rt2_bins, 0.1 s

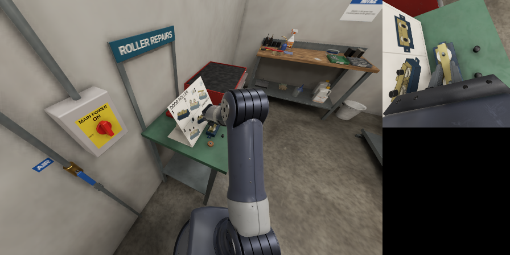R 668 70 66, 54 -22 -81, -36 -93 2, 21. Base. Camera 22 162 670, 69 7 -72, 11 -99 0

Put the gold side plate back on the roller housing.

0 128 128 128 128 128 128 174 128 128 128
